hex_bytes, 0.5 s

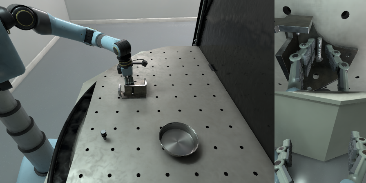R -627 629 76, 91 34 24, 29 -10 -95, 104. L -46 576 724, 14 99 -3, -3 3 100, 22. Camera 1500, -2 64 77, 100 2 0

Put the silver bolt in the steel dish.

8008008008008008000007FE7FF80F800800800FD5
